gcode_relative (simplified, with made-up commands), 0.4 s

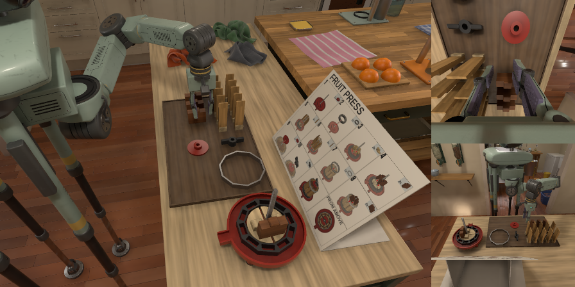R 575 -7 111, 0 0 -100, -97 24 0, 38. Base. Camera 301 -699 702, 30 64 -71, 91 -42 0

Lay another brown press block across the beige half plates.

G91 G1 X1.8 Y55.9 Z-5.1 A0.0 B0.0 C-0.6 S38.2
